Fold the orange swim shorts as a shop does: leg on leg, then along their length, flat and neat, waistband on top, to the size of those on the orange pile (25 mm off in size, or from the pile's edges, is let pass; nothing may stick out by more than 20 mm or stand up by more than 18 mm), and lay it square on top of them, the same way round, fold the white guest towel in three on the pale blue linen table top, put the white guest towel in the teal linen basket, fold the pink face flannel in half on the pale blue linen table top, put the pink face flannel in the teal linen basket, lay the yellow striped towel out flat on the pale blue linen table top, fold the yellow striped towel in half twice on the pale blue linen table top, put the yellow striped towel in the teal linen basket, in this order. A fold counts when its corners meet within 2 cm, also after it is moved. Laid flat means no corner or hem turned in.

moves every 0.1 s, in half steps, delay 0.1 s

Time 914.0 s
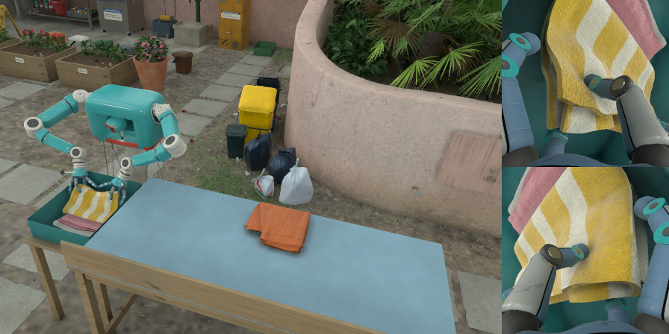C533 R280834681511579440525556579004t500496622i563500623m500513625r399500604e213763742 L331832667457581461475448418004t500507623i560500623m500490625r403500607e420752691

R504510512490500504500 L504514514488500502500
R504510512490500504500 L504514514490500502500
R504512512490500504500 L504512514490500502500
R502512512488500504500 L504512514488502502500
R504510512488500504500 L502512512488502502500
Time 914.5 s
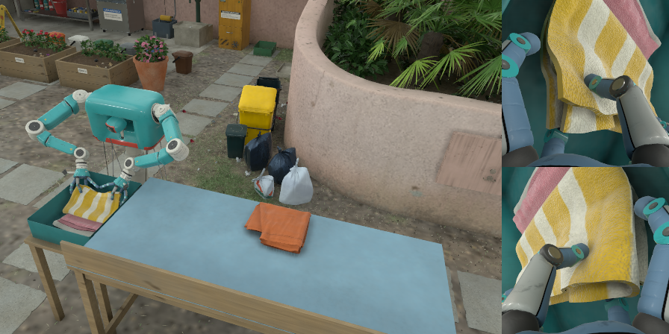C533 R281836682509574433523564573004t500496622i563500623m500513625r399500604e214768744 L332834669454575453477439424004t500507623i560500623m500490625r403500607e422759692

R504510512490500504500 L502514512488500502500
R504510510490498504500 L504512512488500502500
R502510510490498504500 L504512512490500502500
R502508510492500504500 L502510512492500502500
R504506510494500504500 L502508510492500500500
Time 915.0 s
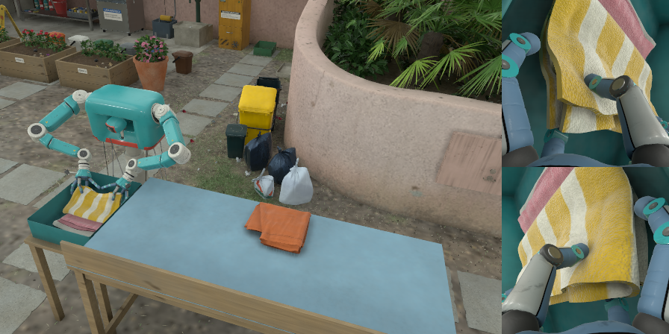C533 R281837684507567426521572567004t500495622i563500623m500513625r399500604e214774746 L333836671452569446479431431004t500508623i560500623m500490625r403500607e424766695

R504506508494500504500 L502506508494500500500
L502506508
L502506506498502500500
hold
hold
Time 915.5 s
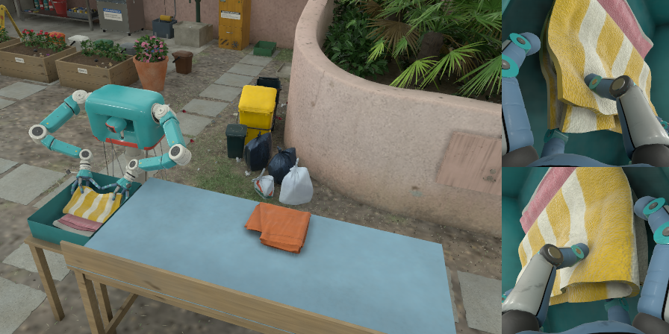C533 R282838685506564423520574564004t500495622i563500623m500513625r399500604e215776746 L333837671451566443480428434004t500508623i560500623m500490625r403500607e425769696

hold
hold
R502504506
L500504508
hold
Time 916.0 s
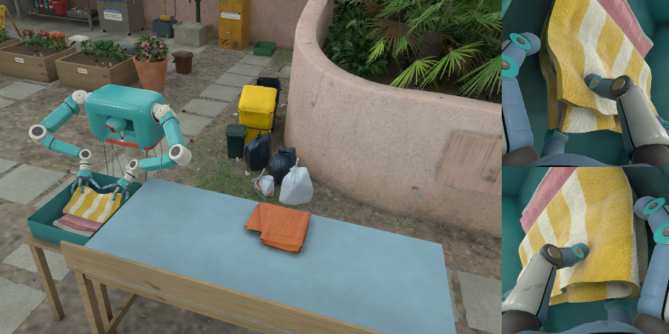C533 R282838685506564423520575564004t500495622i563500623m500513625r399500604e215776746 L333837671451566443480428434004t500508623i560500623m500490625r403500607e425769696

hold
R504502506
hold
Rt500509493m500478486
Rt500492499m500506500
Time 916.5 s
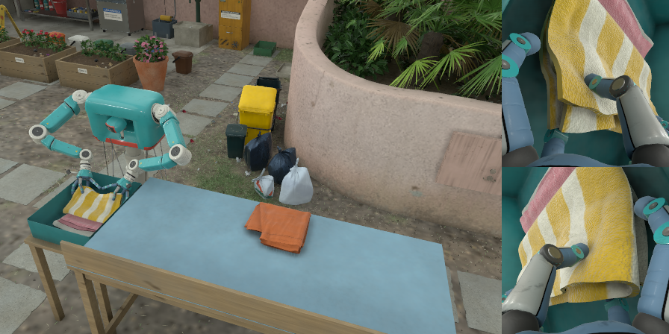C533 R282838685506564423520574564004t500495622i563500623m500513625r399500604e215776746 L333837672451566443480428434004t500508623i560500623m500490625r403500607e425769696

hold
Rt500492499m500506500
Rt500489500m500506499
Rt500487501m500506499
Rt500485502m500506499
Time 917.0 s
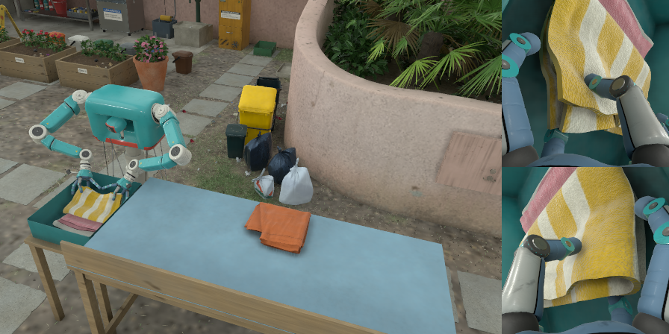C533 R282838685506564423520575564023t500484621i563500623m500520625r399500604e215776746 L333837672451566443480428434004t500508623i560500623m500490625r403500607e425769696

R502504506500500500500t500484502m500506499
Rt500486500m500506499
Rt500491500
hold
hold
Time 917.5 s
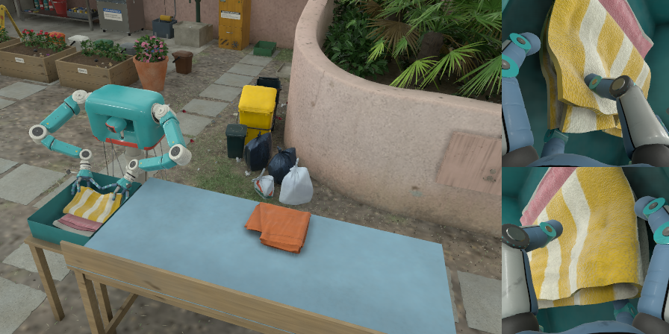C533 R282838685506564423520575564054t500462623i563500623m500529623r399500604e215776746 L333837672451566443480428434004t500508623i560500623m500490625r403500607e425769696

hold
Lt500489492m500522485
Lt500508499m500494500
hold
Lt500508498m500494500
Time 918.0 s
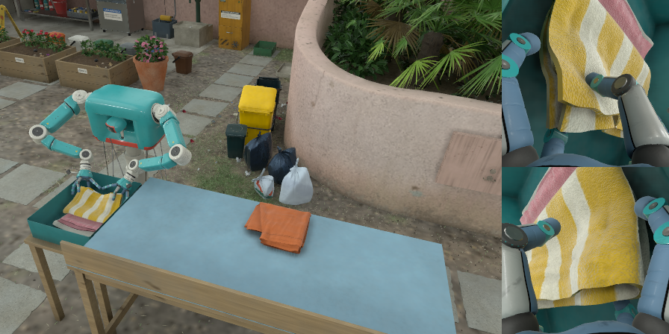C533 R282838685506564423520575564056t500461623i563500623m500530623r399500604e215776746 L333837672451566443480428434008t500511623i560500623m500489625r403500607e425769696

Lt500511500m500494500
Lt500513501m500494500
Lt500515501m500494499
Lt500515501m500494499
Lt500511500m500494499
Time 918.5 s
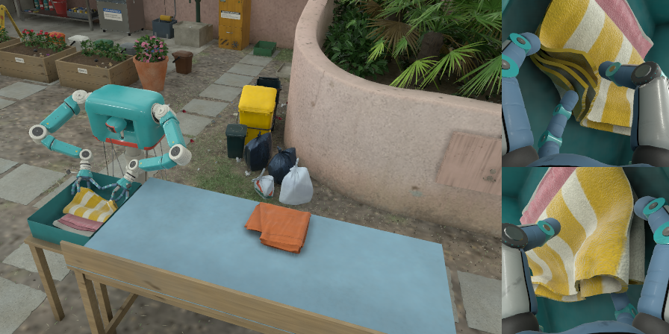C533 R282838685506564423520575564056t500461623i563500623m500530623r399500604e215776746 L333837672451566443480428434036t500528623i560500623m500479624r403500607e425769696

Lm500494499
Lm500494500
Lt500501500m500496500
hold
hold
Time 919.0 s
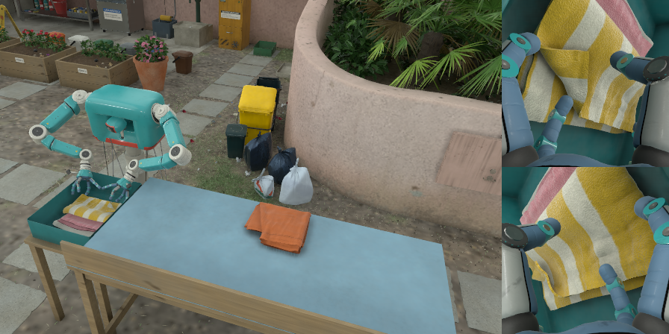C533 R282838685506564423520575564056t500461623i563500623m500530623r399500604e215776746 L333837672451566443480428434054t500539623i560500623m500471623r403500607e425769696

hold
hold
R502504504 L502506506
R502506504 L502508506
R502508504 L500510504
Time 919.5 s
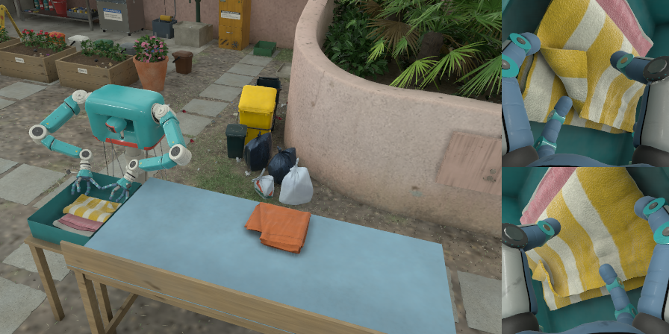C533 R282838685506564423520575564056t500461623i563500623m500530623r399500604e215776746 L333837672451566443480428434055t500539623i560500623m500471623r403500607e425769696

R502510504 L500510504
R502510504 L500512504
R502510504 L500512504
R502512504 L502512506
R502512504 L502512506
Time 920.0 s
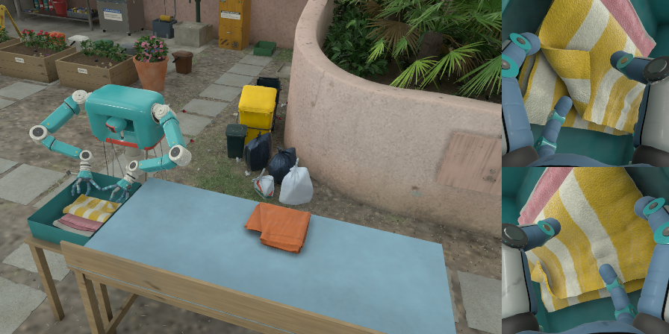C533 R282840684506564423520575564056t500461623i563500623m500530623r399500604e215777746 L333839671451566443480428434055t500539623i560500623m500471623r403500607e424770696

R502510504 L500512506
R502510504 L500512504
R502512504 L500512504
R502512504 L500510504
R502510504 L500510504
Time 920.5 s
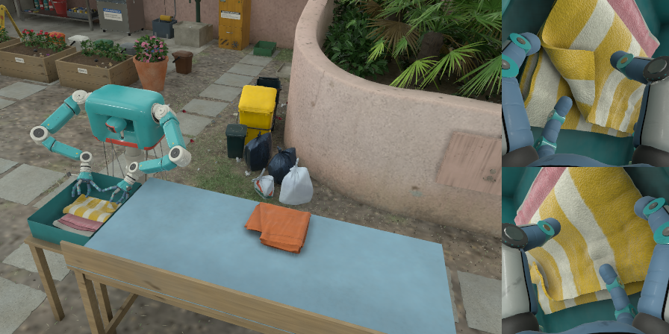C533 R282842684506564423520575564056t500461623i563500623m500530623r399500604e216779747 L333841671451566443480428434055t500539623i560500623m500471623r403500607e424772697

R500508504 L502510504
R502508504 L502510504
R502508504
L500506506
hold
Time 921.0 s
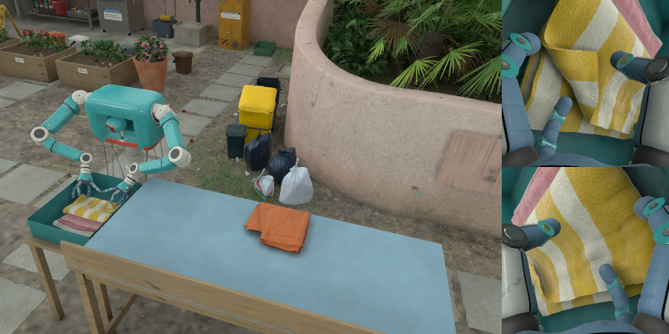C533 R282844684506564423520575564056t500461623i563500623m500530623r399500604e216779747 L332843671451566443480428434055t500539623i560500623m500471623r403500607e424773697

R502502506
hold
hold
R502496504 L502502506
R502490504502500500500 L502500506502500498500
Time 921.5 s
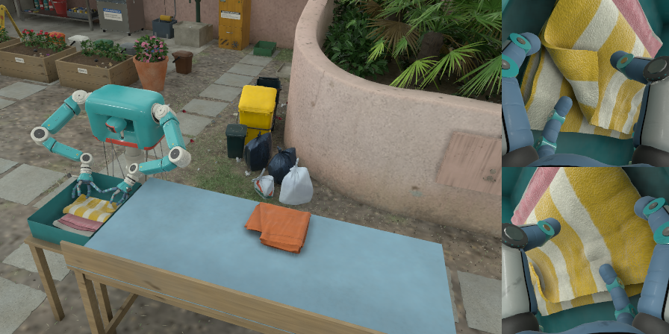C533 R282844684506564423520575564056t500461623i563500623m500530623r399500604e216780747 L332843671451566443480428434055t500539623i560500623m500471623r403500607e424773697

R502484504 L502498504
R500478504504500500500 L500498504
R502474504 L500496506502500498500
R502470506504498500500 L500496506
R502468506504498500500 L500496506502500498500
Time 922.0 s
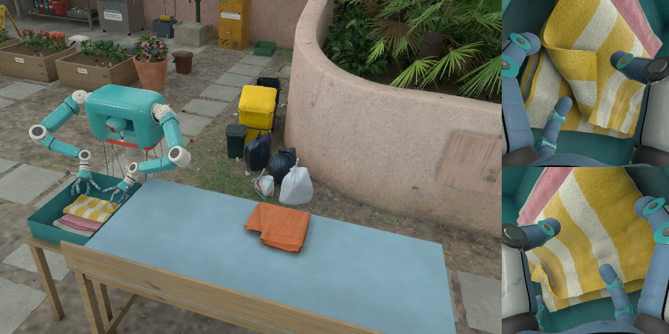C533 R282838684506565425521573565056t500461623i563500623m500530623r399500604e215775746 L332841671452567444480429433055t500539623i560500623m500471623r403500607e423771696

R502466504504500500500 L502496506
R502466504506500500500 L502494504502502498500
R502468506506500500500 L500494504504502498500
R502468506504500500500 L498494506
R502468506504498500500 L500494506502500500500
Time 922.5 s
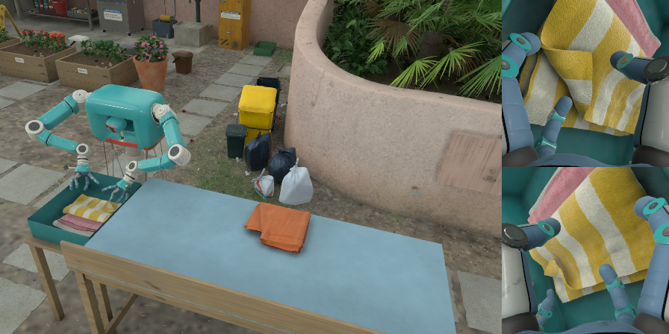C533 R282829684507569428522570568056t500461623i563500623m500530623r399500604e213768744 L332839671452569446479431431055t500539623i560500623m500471623r403500607e423768695

R502468506506498500500 L500494504504500498500
R502470506506500500500 L500494504504500498500
R498470508506502500500 L500494506504500498500
R496468510506500502500 L498494506506500498500e474480485
R491468516506500502500 L494494506508502498500e467478483
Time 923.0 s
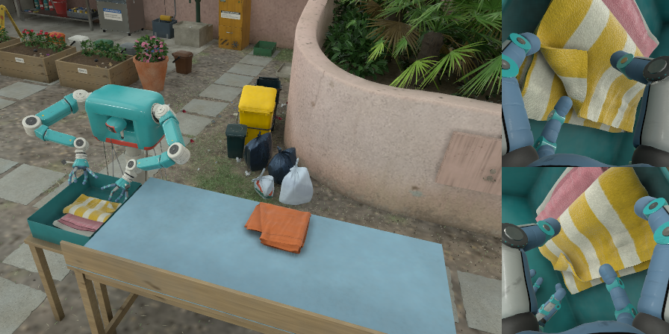C533 R281819684508572431523566571056t500461623i563500623m500530623r399500604e211760743 L332836671453571448479433429055t500539623i560500623m500471623r403500607e423765694

R483470521506502502500 L490494506508502498500
R479470523506502502500e484464509 L486492508508502498500
R477470525506500500500 L482492509510502498500
R475472527506500500500 L478492509510502498500
R473474527506502502500 L476494509510502498500
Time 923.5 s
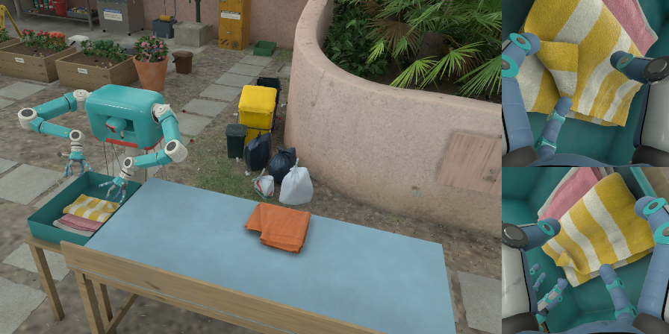C533 R276810688507575434523563574056t500461623i563500623m500530623r399500604e206749746 L329834671453575454477439424055t500539623i560500623m500471623r403500607e420760692

R473478527506502502500 L476494511510502498500
R475482527506500502500 L476496509508500498500
R475484527506500502500 L474498509508500498500
R477486525506502502500 L474500511510502498500
R479488525506502502500 L478500511510502498500
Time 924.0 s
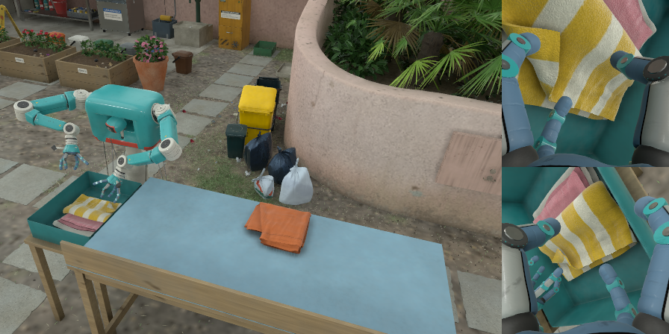C533 R268803694506578438524559577056t500461623i563500623m500530623r399500604e199741753 L321831672453579461476446419055t500539623i560500623m500471623r403500607e413756689

R477488525506502502500 L478502511508502498500
R477488525 L478504511508502498500
R477490525506500502500 L478504513508502498500
R475490527506502502500 L478506513508502496500
R475490527506502502500 L478506511508502496500
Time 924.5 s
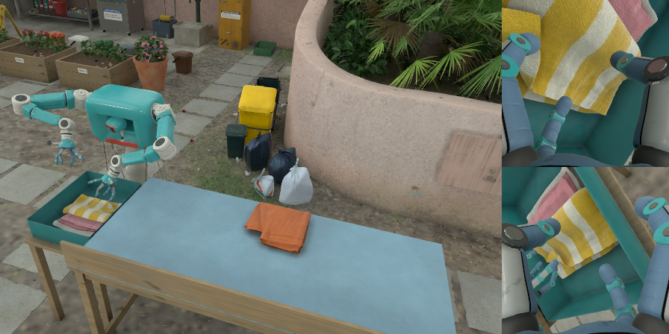C533 R260799700505581442524556579056t500461623i563500623m500530623r399500604e194736761 L315831673453582468475453416055t500539623i560500623m500471623r403500607e406754687

R475494527 L476506511508500498500
R473494525506502502500 L476508513508500498500
R475496525 L478508513506502498500
R477496525506502502500 L480508513506502498500
R479500523 L484510511506502498500
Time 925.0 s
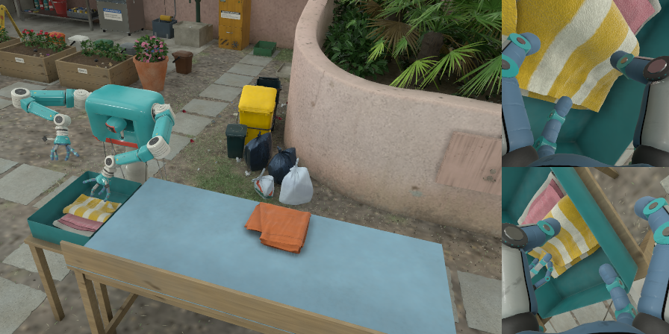C533 R252796706503583445525553581056t500461623i563500623m500530623r399500604e189731772 L308831673454585474473458413055t500539623i560500623m500471623r403500607e399752686

R483500519504500500500 L484510511506502498500
R487502516504500500500 L488508510504500498500
R493502516 L492506512504500498500
hold
R506502512502498500500
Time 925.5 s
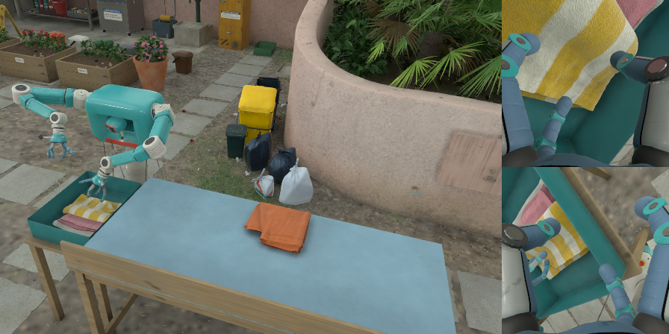C533 R246796709502585447526550582056t500461623i563500623m500530623r399500604e187729779 L303832674454586478473462411055t500539623i560500623m500471623r403500607e394752686

R508502510
hold
L504506510
hold
R508502510
R510504514
R510504514502498500500
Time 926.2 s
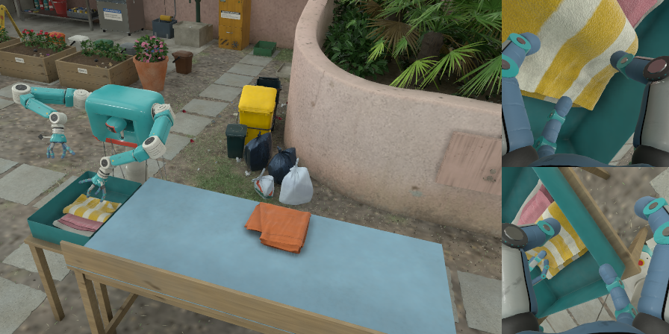C533 R246796709502585448526550583056t500461623i563500623m500530623r399500604e187729779 L303833674454586478473463411055t500539623i560500623m500471623r403500607e394752686

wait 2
Li503500500
Li504500500
Li504500500
Li504500500
Li504500500
Li504500500
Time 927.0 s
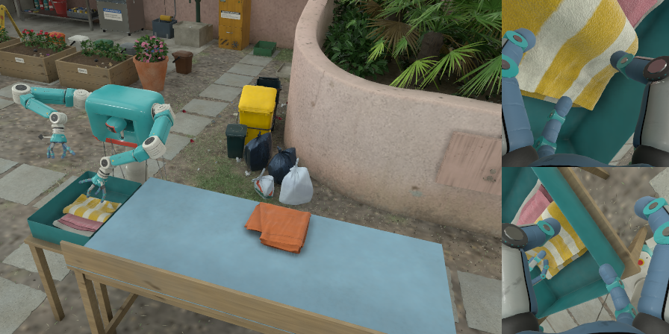C533 R246796709502586448527549583056t500461623i563500623m500530623r399500604e187729779 L303833674454586478473463411055t500539623i566500623m500471623r403500607e394752686

Li504500500
Li505500499
Li505500499
Li505500499
Li505500499
Li505500499
Li503500499
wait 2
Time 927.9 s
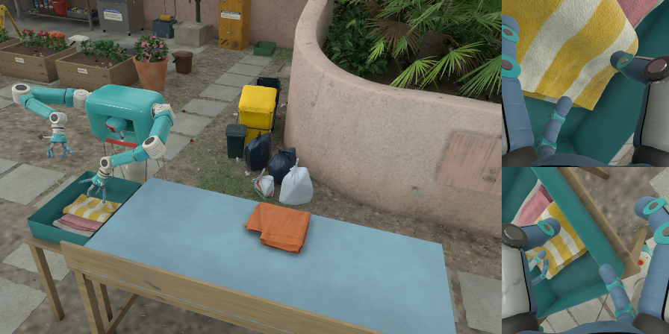C533 R246796709502586448527549583056t500461623i563500623m500530623r399500604e187729779 L303833674454586478473463411055t500539623i577500621m500471623r403500607e394752686

L504504508
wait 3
L502506512
L498508512
L494512514502500498500
L492512514504500496500
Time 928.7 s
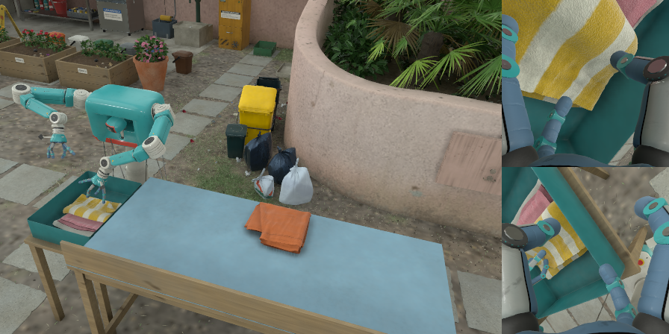C533 R246796709502586448527549583056t500461623i563500623m500530623r399500604e187729779 L302833674454586478473463411055t500539623i578500621m500471623r403500607e393752686

L493512516
L492512514502502498500
L496516514504502498500
R510502512 L499516516
L498516514504500496500
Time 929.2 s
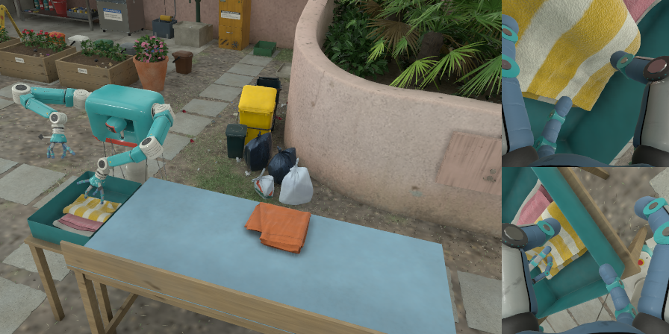C533 R246796709502586448527549583056t500461623i563500623m500530623r399500604e187729779 L299835675454587480472465410055t500539623i578500621m500471623r403500607e390754686

L500516514
L502514512502500498500
L506516514502500498500
L506518512
L506518512502500498500
